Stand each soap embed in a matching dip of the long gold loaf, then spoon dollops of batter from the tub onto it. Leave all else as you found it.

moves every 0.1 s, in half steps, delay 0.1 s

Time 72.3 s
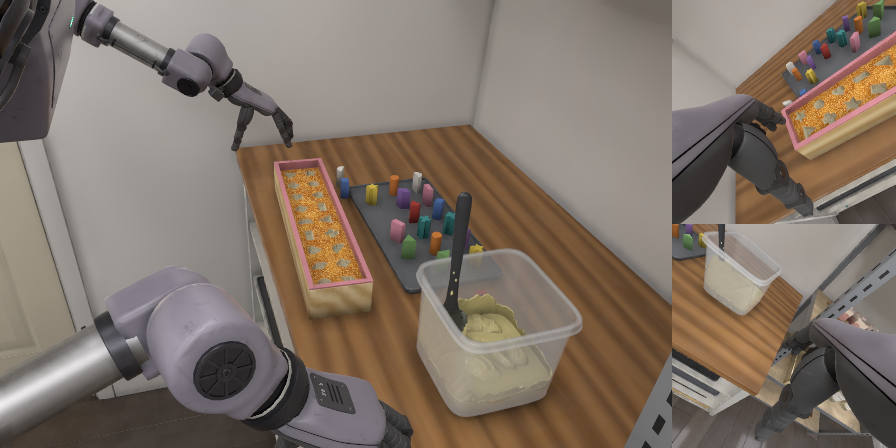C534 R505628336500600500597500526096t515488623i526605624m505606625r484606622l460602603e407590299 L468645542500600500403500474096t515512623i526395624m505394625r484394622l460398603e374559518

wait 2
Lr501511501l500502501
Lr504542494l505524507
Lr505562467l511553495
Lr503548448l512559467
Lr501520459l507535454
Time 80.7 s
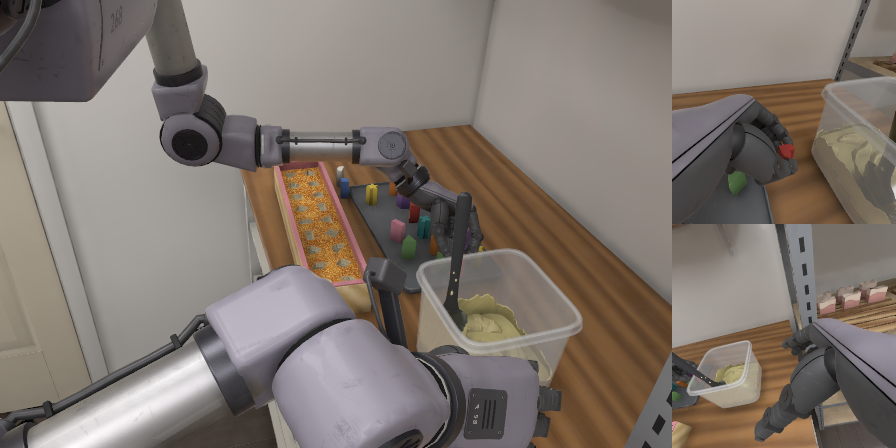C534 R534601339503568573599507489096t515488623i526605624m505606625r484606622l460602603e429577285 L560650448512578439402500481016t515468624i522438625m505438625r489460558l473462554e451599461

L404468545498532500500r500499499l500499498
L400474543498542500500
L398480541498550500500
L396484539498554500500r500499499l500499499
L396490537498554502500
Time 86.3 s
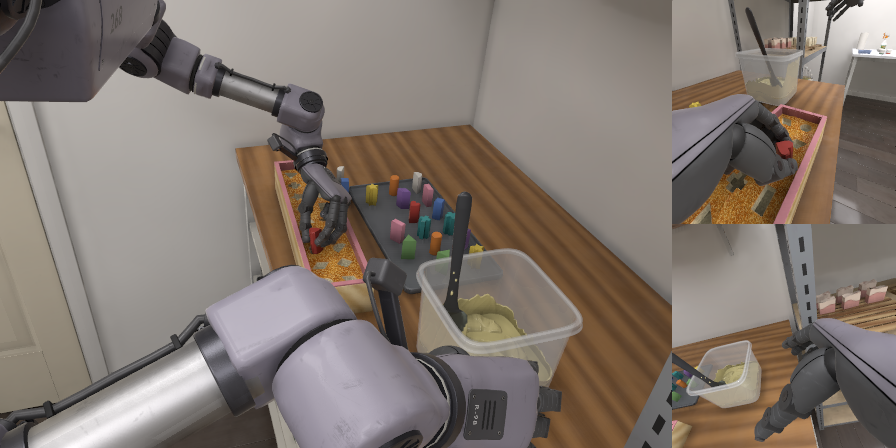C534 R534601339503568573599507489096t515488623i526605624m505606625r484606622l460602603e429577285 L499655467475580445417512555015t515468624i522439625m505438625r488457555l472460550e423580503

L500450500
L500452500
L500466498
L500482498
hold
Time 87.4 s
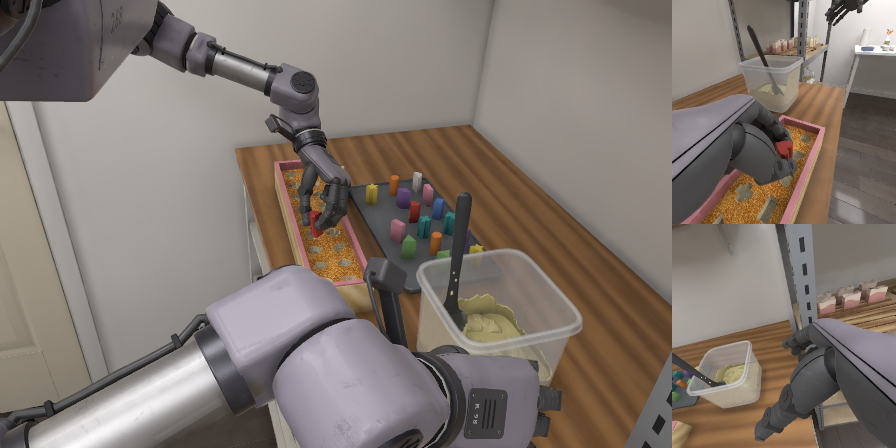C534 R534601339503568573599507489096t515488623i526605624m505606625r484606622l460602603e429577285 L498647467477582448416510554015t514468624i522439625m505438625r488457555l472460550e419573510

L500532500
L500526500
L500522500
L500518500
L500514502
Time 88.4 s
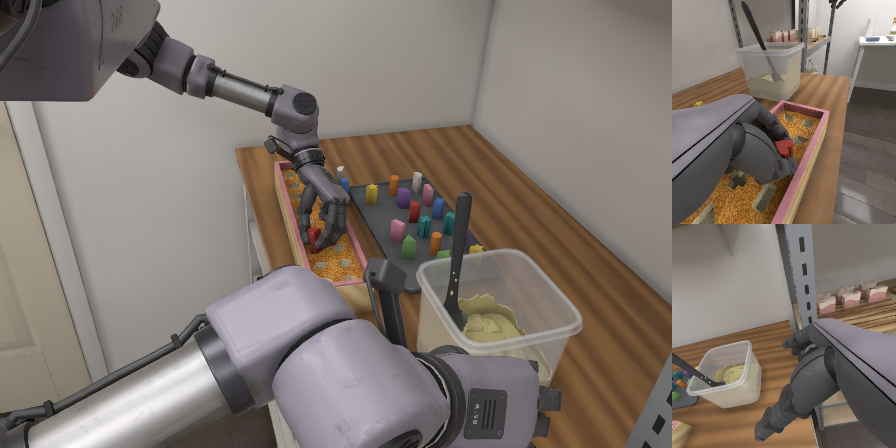C534 R534601339503568573599507489096t515488623i526605624m505606625r484606622l460602603e429577285 L498657467478584450416510554014t515468624i522439625m505438625r488457555l472460550e420580502

L500484500
L500464500
L500450500t499493498i500501500m500507497
L500454502r500500501
L498468500l500500501
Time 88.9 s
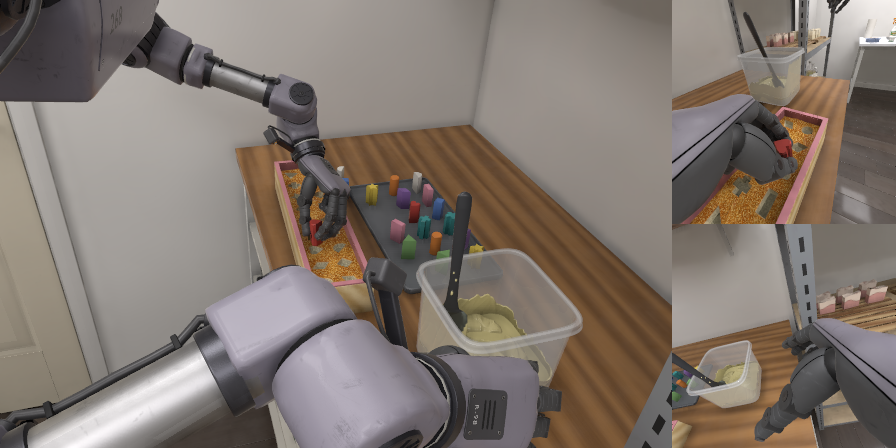C534 R534601339503568573599507489096t515488623i526605624m505606625r484606622l460602603e429577285 L499650467478584450416510553014t515467624i522438625m505437625r488457555l472460550e418575507

L500482498
hold
hold
L500500500
L502498500
L516494493502510502500
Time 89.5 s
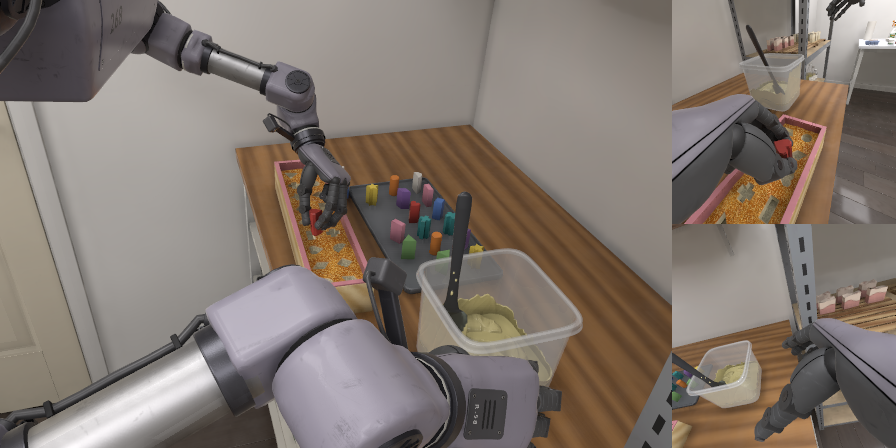C534 R534601339503568573599507489096t515488623i526605624m505606625r484606622l460602603e429577285 L498646467478584450416510553015t515467624i522438625m505437625r488457556l472460551e418572511

L539492484504522502500
L576494468508542500500
L602498455512558501500
L621502446514568501500
L621508446516568501500t499491497i500502499m500508497
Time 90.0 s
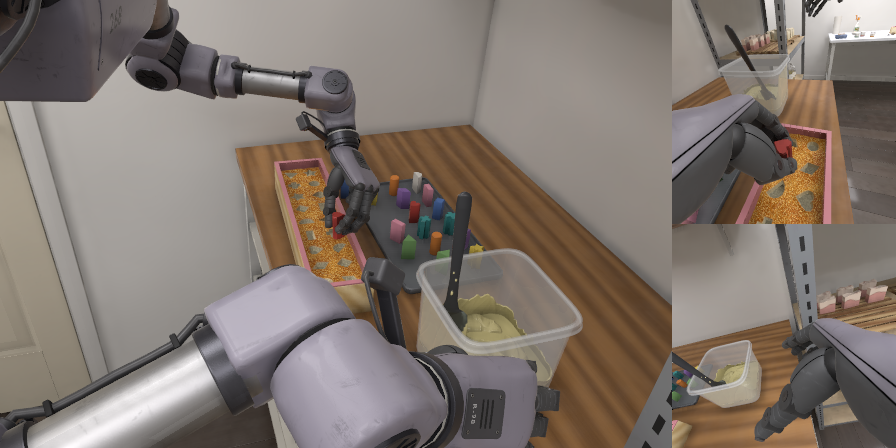C534 R534601339503568573599507489096t515488623i526605624m505606625r484606622l460602603e429578285 L511645462466586462433506574015t515467624i522439625m505437625r488457556l472460551e435588496

L605530451514562499500t499490497m500509496
L580556460512550499500i500502499
L541580476508530500500m500510496
L517588489l500500499
L500578500502502498500
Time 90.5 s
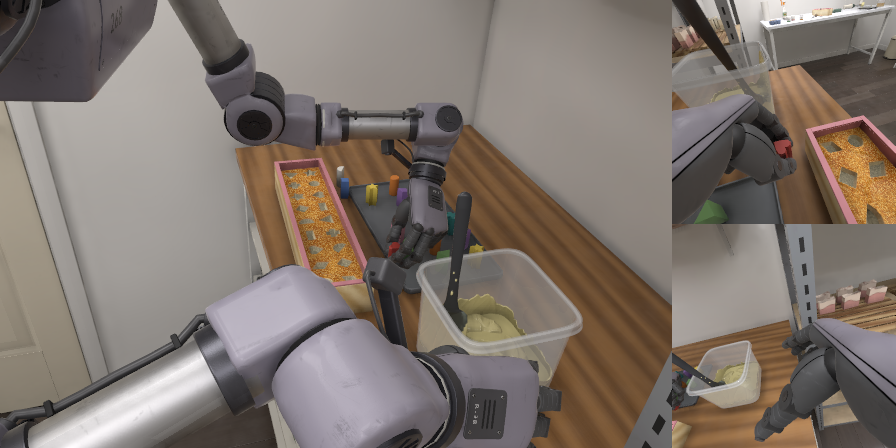C534 R534601339503568573599507489096t515488623i526605624m505606625r484606622l460602603e429578285 L534656452454588489473498596014t514467624i522439625m505437625r488457556l472460551e477593466

L498558502
L502532500
L502518498
L500508500t500491497i500501500m500509496
Lt500493498i500500501m500507497
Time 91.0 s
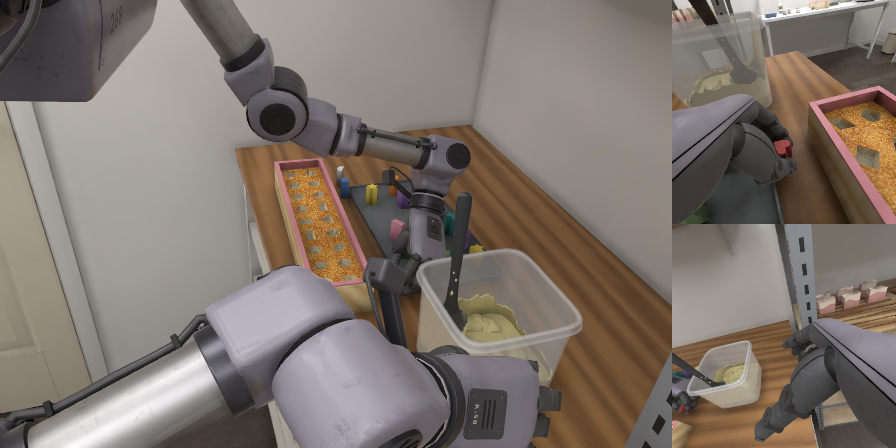C534 R534601339503568573599507489096t515488623i526605624m505606625r484606622l460602603e429577285 L534669452454588490474497597014t514467624i522439625m505437625r488457556l472460550e484590463

Lt501498499i500500501m500502499l500500501
Lt501499500m500502500r500500501l500501502
Li500500499m500502500
L500500502494500498500t500499500i500499500m500501500l500500499
L500500504488500497500t499500499m500500499r500500499
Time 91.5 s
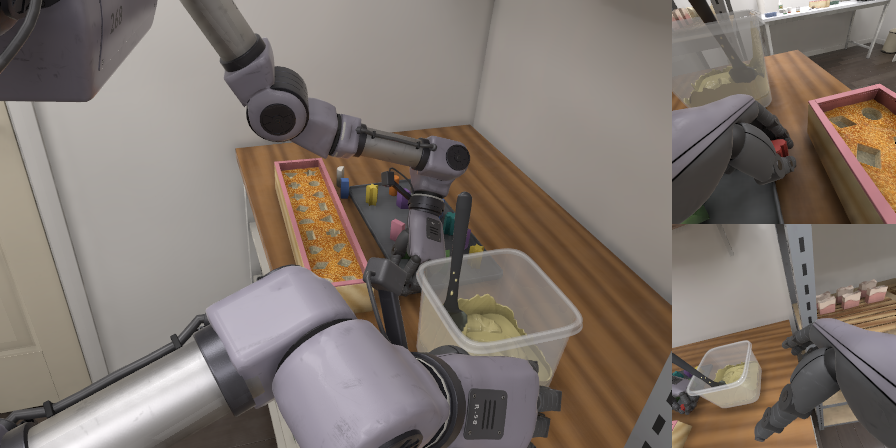C534 R534601339503568573599507489096t515488623i526605624m505606625r484606622l460602603e429577285 L534669452455589490474497597010t515465623i522440625m505440625r488457557l472460552e484590463

L498502506484500495500m500499499
L500502506482500495500t499501500i500499500m500499500
L498502506484500495500i500498500m500498500
L500500506486500495500t500503500i500496500m500497500
L500502504490500498500t500507500i501493500m500493500r500501503l500501503
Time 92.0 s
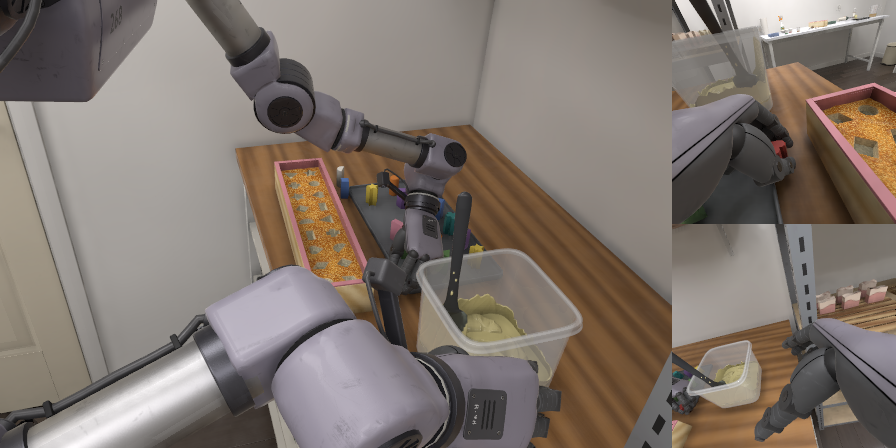C534 R534601339503568573599507489096t515488623i526605624m505606625r484606622l460602603e429577285 L534669453458588479474510596013t514466623i522438625m505439624r488457556l472460550e487588467

L500502502t501510501i501492500m500492501r500501505l500501504
Lt501508501r500501505l500501505
Lt501505501m500497501r500501505l500501505
L500496500r500501505l500501504
L500490500m500499500l500501503
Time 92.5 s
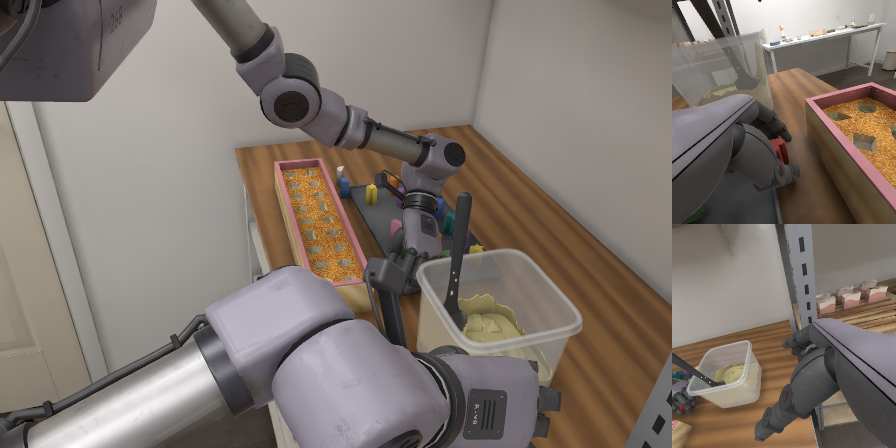C534 R534601339503568573599507489096t515488623i526605624m505606625r484606622l460602603e429577285 L534670453459588475475515596032t515476624i523429625m505430625r489459562l473461556e489586468

L500484500t500501500
L498476500
L500462500
L500452500
L500456500
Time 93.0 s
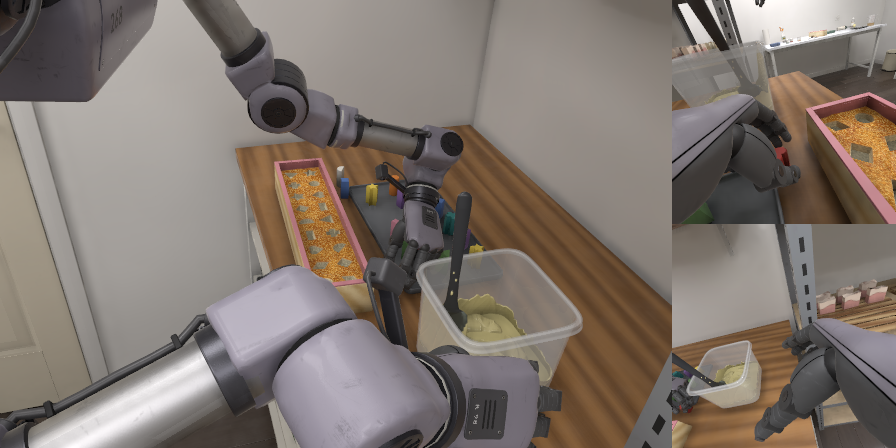C534 R534601339503568573599507489096t515488623i526605624m505606625r484606622l460602603e429577285 L534664453459588476475515596034t515478624i523429625m505429625r489460566l473462559e482589469

L500466500500498500500
L498484500506490496500
L500496500510482493500
L498504500519468487500
L500506500525456481500
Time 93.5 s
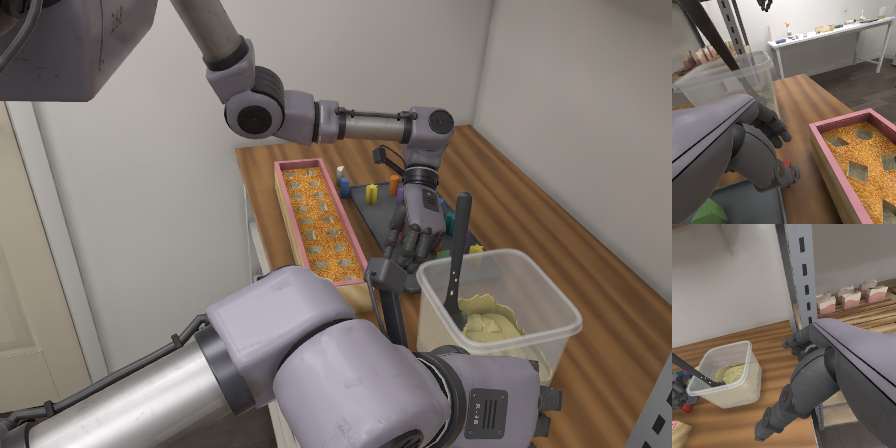C534 R534601339503568573599507489096t515488623i526605624m505606625r484606622l460602603e429577285 L534657453463590477469512594034t515478624i523429625m505429625r489460566l473462559e473593471

L498506498527450475500
L500506496527450475500
L502504496529450475500
L502504498529450475500
L500504498523460481500
